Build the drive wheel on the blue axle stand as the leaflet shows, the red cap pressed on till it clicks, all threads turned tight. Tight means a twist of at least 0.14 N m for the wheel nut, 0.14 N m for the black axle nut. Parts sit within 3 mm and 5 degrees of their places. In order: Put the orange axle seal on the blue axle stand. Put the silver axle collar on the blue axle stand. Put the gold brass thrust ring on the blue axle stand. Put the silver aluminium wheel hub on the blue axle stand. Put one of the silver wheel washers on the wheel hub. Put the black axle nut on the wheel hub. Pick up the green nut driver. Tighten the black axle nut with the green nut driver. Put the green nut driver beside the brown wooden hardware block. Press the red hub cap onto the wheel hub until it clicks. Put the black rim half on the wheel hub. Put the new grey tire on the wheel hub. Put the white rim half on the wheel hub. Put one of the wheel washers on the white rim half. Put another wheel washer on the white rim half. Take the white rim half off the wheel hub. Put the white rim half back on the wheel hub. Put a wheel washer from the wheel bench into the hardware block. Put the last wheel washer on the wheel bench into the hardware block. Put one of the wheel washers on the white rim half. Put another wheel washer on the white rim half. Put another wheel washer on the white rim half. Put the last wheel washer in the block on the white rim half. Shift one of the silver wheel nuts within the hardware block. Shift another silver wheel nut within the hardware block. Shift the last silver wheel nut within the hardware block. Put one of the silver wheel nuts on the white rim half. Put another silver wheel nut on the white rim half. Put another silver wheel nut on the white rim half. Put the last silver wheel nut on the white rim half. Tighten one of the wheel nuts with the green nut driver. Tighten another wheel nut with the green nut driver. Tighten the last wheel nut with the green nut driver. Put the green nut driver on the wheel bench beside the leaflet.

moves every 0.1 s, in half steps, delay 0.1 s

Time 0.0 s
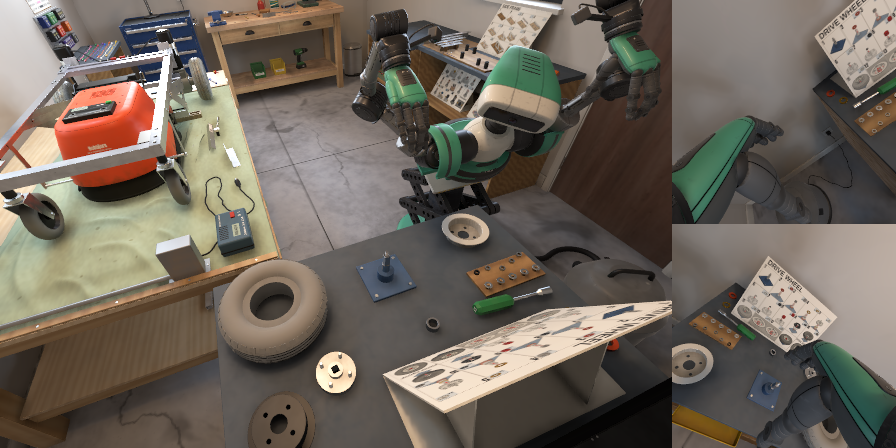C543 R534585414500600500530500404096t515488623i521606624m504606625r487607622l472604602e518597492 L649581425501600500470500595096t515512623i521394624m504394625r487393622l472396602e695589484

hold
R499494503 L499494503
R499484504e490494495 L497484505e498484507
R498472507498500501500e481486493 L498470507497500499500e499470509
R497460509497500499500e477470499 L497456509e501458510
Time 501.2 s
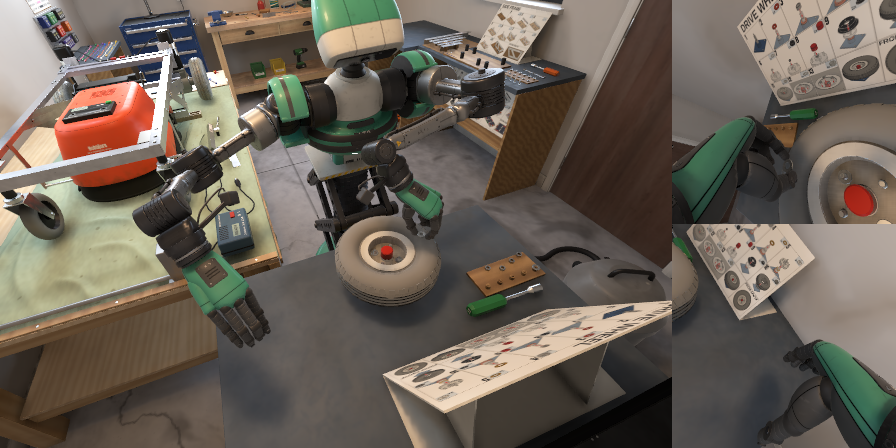C543 R449621325500600500574500433095t515492624i521602626m504602625r488603622l473600604e404600415 L539631379511599510413504550007t515468624i515437625m506457572r491460565l479461559e581575439

L481522503500488500500
L496518500
L500508500
hold
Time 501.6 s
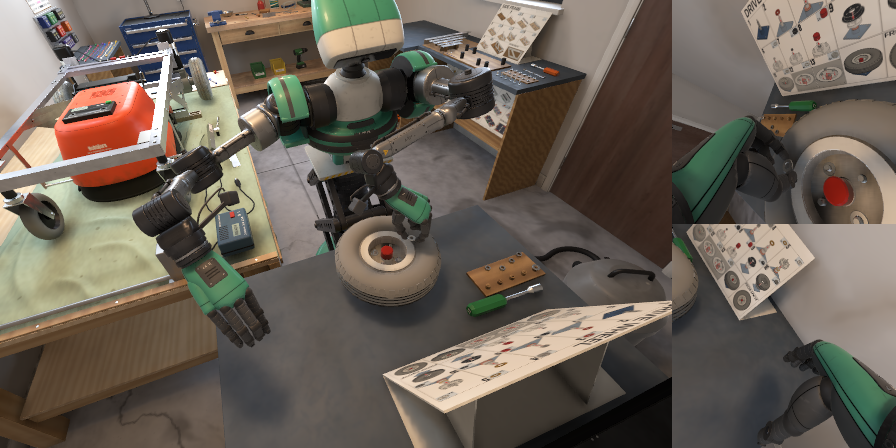C543 R449621325500600500574500433095t515492624i521602626m504602625r488603622l473600604e404600415 L535634380510599511410504543007t515468624i515437625m506457572r491460565l479461559e573574437

hold
L479500508e490514493
L457502514502498501500e475526487
L445512515
L448524514500498500500
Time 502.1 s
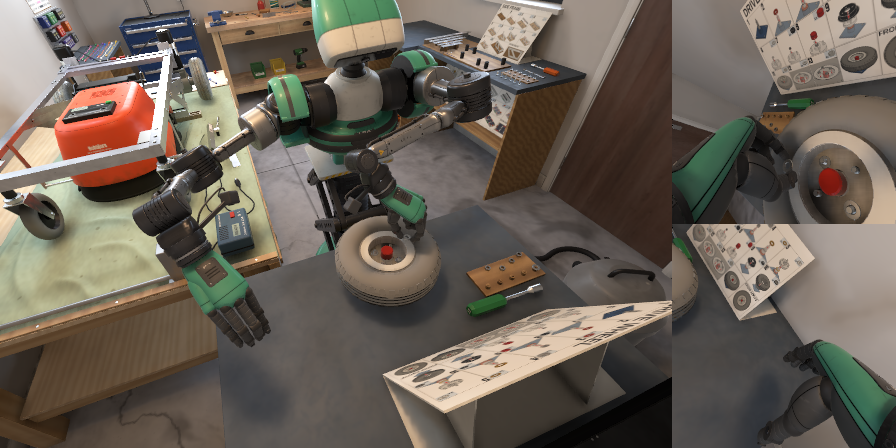C543 R449621325500600500574500433095t515492624i521602626m504602625r488603622l473600604e404600415 L531634381510599511410504542007t515468624i515437625m506457572r491460565l479461559e571577436

L465530511
L484532506e488530493
L497522501
hold
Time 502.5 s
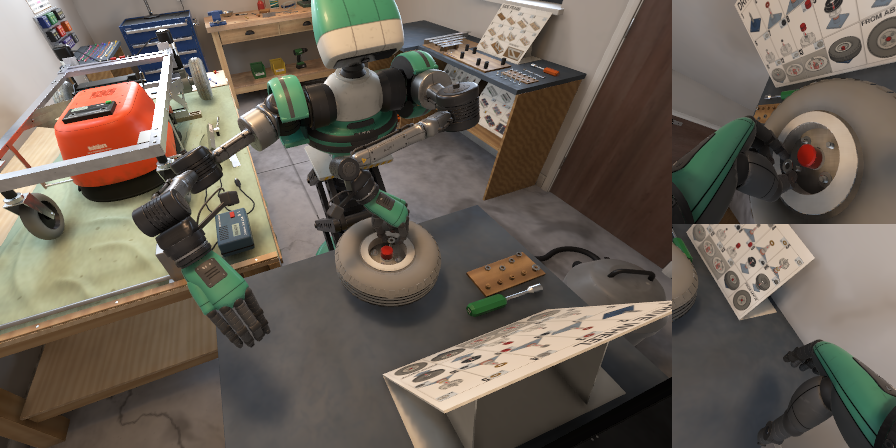C543 R449621325500600500574500433095t515492624i521602626m504602625r488603622l473600604e404600415 L523640383510599511409504542007t515468624i515437625m506457572r491460565l479461559e566582434

hold
hold
L500500500
L500504500
L500506500
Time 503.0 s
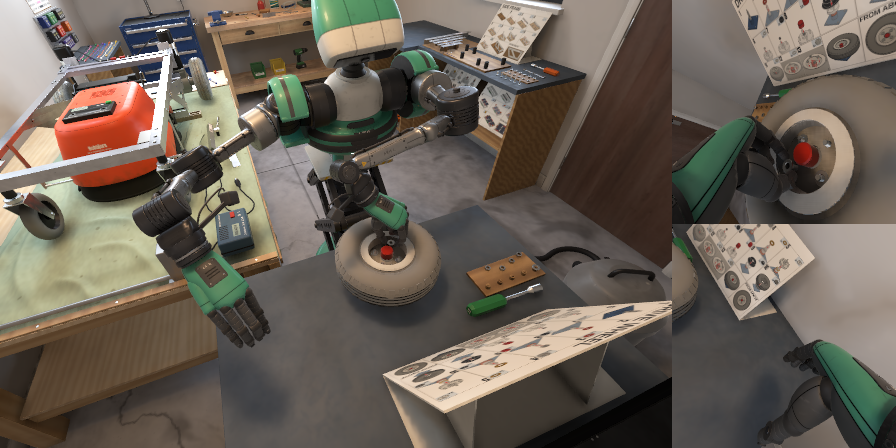C543 R449621325500600500574500433095t515492624i521602626m504602625r488603622l473600604e404600415 L523641383510599511409504542007t515468624i515437625m506457572r491460565l479461559e566583434

L500504500
L500502500
hold
hold
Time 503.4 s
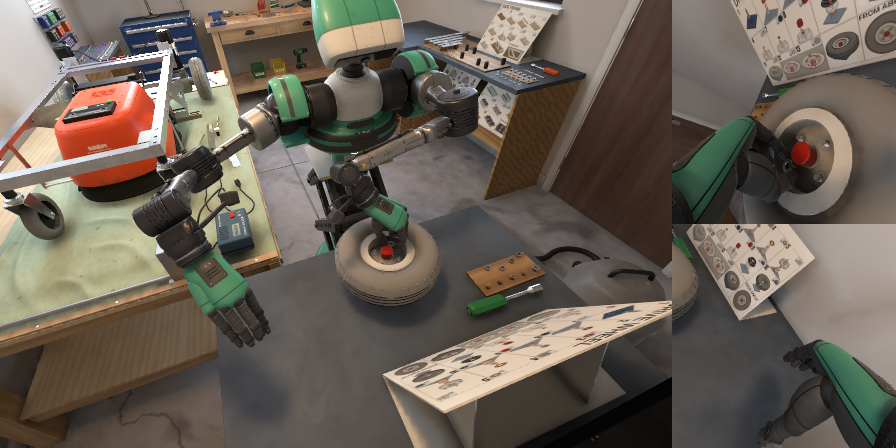C543 R449621325500600500574500433095t515492624i521602626m504602625r488603622l473600604e404600415 L523643383510599511409504542007t515468624i515437625m506457572r491460565l479461559e566584434

hold
L500500500
L500502500
hold
L501502503
L499502502
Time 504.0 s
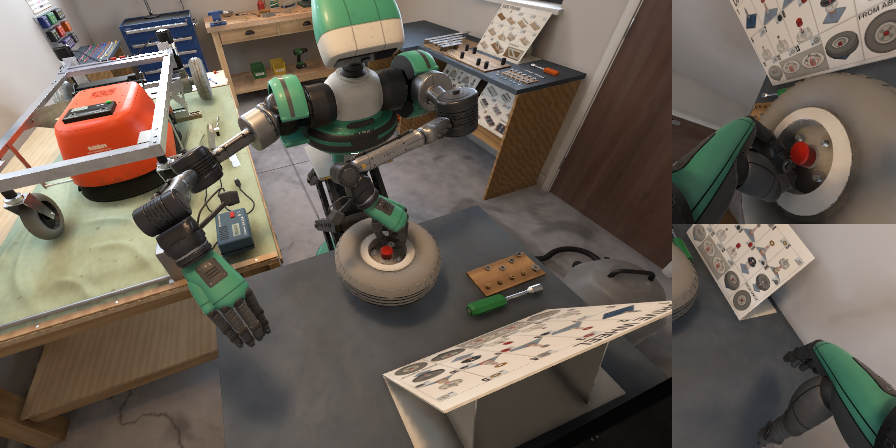C543 R449621325500600500574500433095t515492624i521602626m504602625r488603622l473600604e404600415 L523643383510599511409504542007t515468624i515437625m506457572r491460565l479461559e566584434

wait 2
L500500500
hold
L502500501
hold
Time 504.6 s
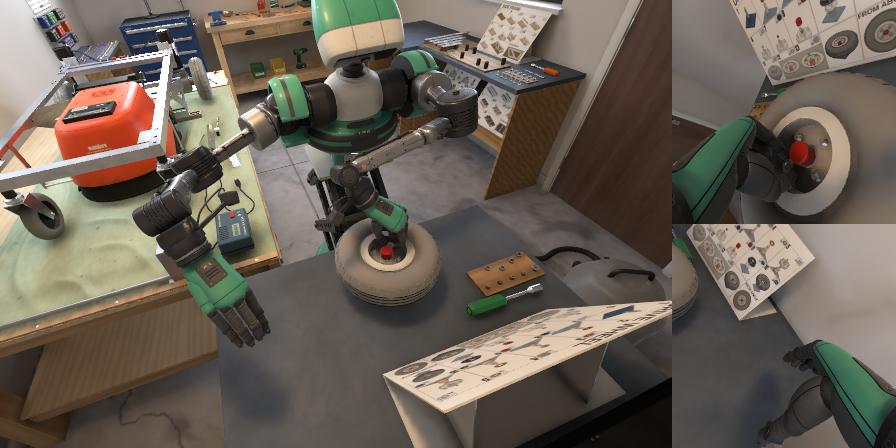C543 R449621325500600500574500433095t515492624i521602626m504602625r488603622l473600604e404600415 L523643383510599511409504542007t515468624i515437625m506457572r491460565l479461559e566584434

hold
L500502500
hold
hold
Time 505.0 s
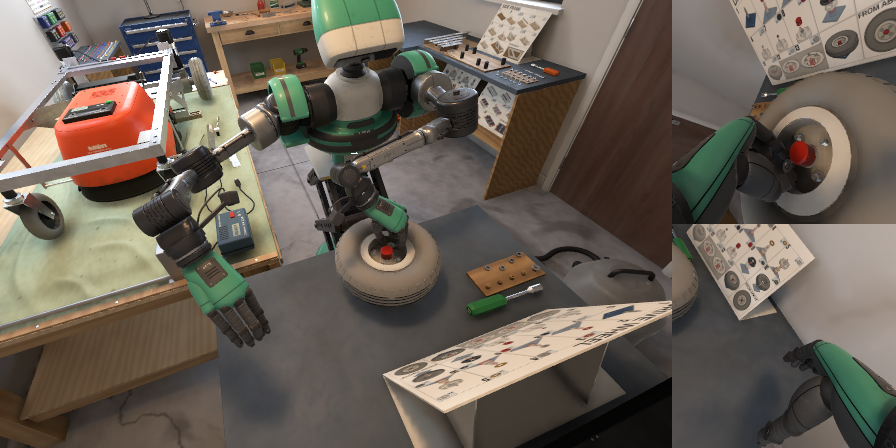C543 R449621325500600500574500433095t515492624i521602626m504602625r488603622l473600604e404600415 L523644383510599511409504542007t515469624i515437625m506457572r491460565l479461559e566584434

hold
hold
hold
hold
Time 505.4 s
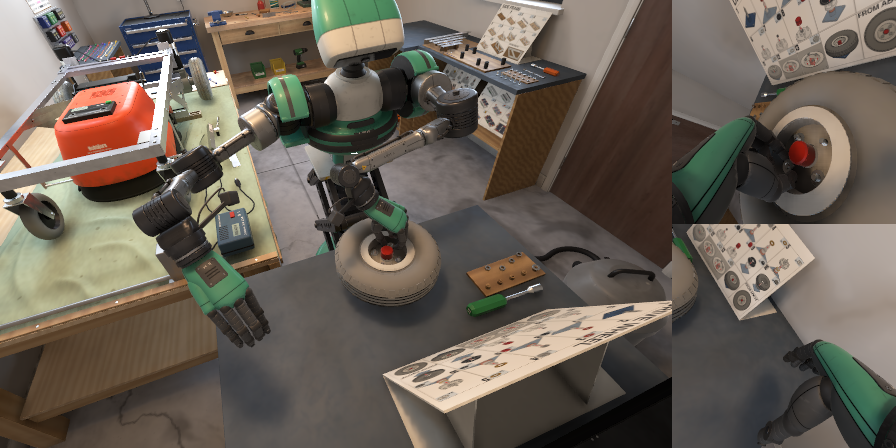C543 R449621325500600500574500433095t515492624i521602626m504602625r488603622l473600604e404600415 L523644383510599511409504542007t515469624i515437625m506457572r491460565l479461559e566584434

L500502500
hold
hold
hold
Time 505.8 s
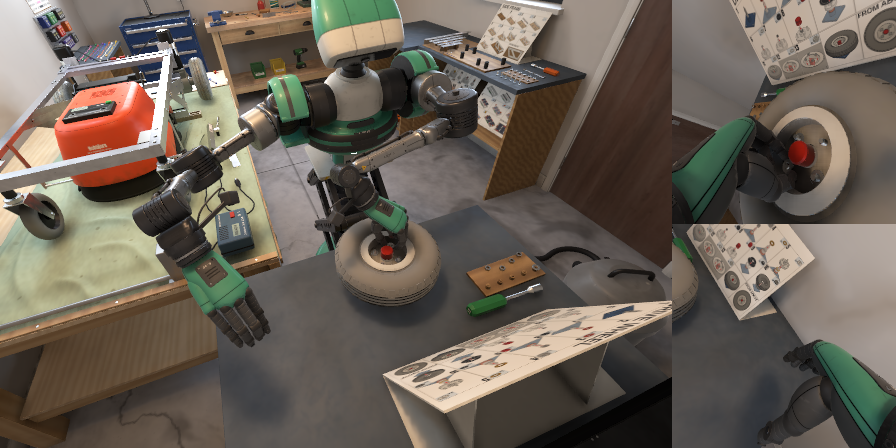C543 R449621325500600500574500433095t515492624i521602626m504602625r488603622l473600604e404600415 L523644383510599511409504542007t515468624i515437625m506457572r491460565l479461559e566584434

L500504500t501499500
hold
hold
hold
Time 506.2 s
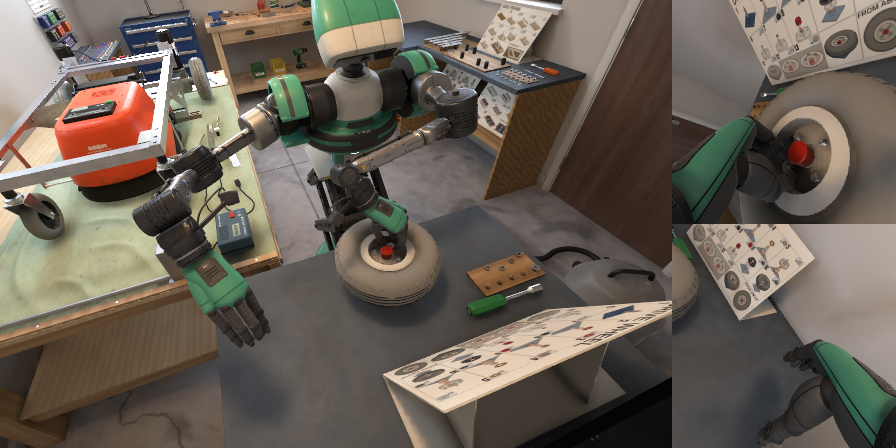C543 R449621325500600500574500433095t515492624i521602626m504602625r488603622l473600604e404600415 L523644383509599511409504542006t514468624i515437625m506457572r491460565l479461559e566585434

L502502501
Lt500501500i500501500
Li500499500
L500500500t500501500
L499492502
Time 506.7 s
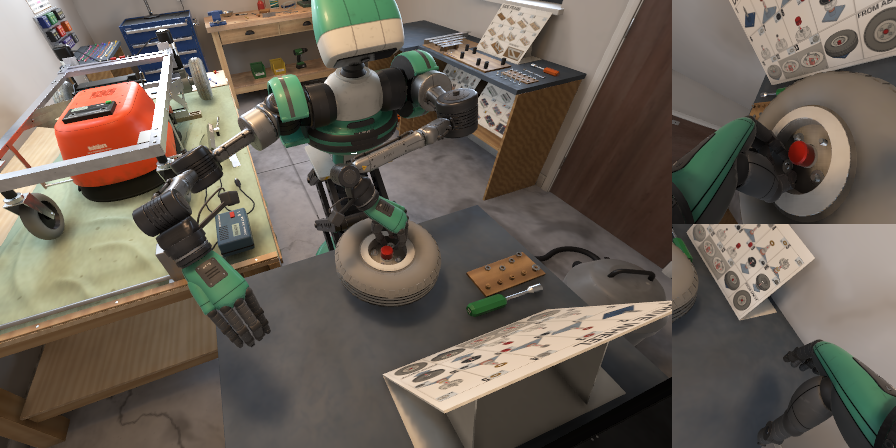C543 R449621325500600500574500433095t515492624i521602626m504602625r488603622l473600604e404600415 L523644383509599511409504542007t514469624i515437625m506457572r491460565l479461559e566585434

L499482502
L500470500
L500464500t500502500m500500501
L502462501i499499500r500500501l500500501
